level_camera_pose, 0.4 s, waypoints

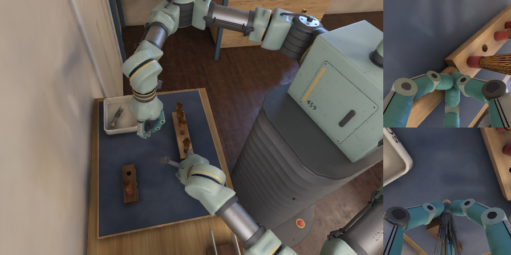R -102 653 429, -2 100 -7, 67 -4 -74, 11, tips 0 -13 146, 11 6 146, -13 7 146. L 29 718 341, -13 81 57, -15 -59 80, 3, tips 0 13 147, 7 3 141, -7 4 141. Base. Camera 756, 4 83 56, 100 -5 0
R475663357498600493567496426011t500500500i500500500m500500500 L507679335487581557485441580003t500500500i500500500m500500500 B500500500

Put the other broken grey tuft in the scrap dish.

R455666374488592463569481430000t500515492i479489486m521489486 L508683335489582556484442580001t500496498i499490503m502490503
